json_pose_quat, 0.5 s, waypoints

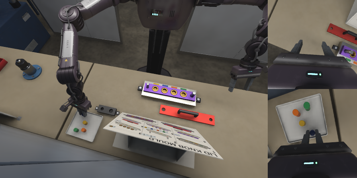R 651 -378 35, 32 -8 -94, -26 -96 0, 20. L 421 432 143, 49 12 -86, 25 -97 0, 70. Base. Camera 825 -18 767, -45 -12 -88, -17 98 -4
{"right": {"position": [0.651, -0.378, 0.035], "rotation": [0.020, 0.977, -0.131, 0.167], "gripper": 0.020}, "left": {"position": [0.421, 0.432, 0.143], "rotation": [0.031, -0.958, -0.121, -0.258], "gripper": 0.070}, "base": [0.000, 0.000, 0.000]}

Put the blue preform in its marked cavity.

{"right": {"position": [0.650, -0.375, 0.048], "rotation": [0.020, 0.978, -0.127, 0.166], "gripper": 0.013}}
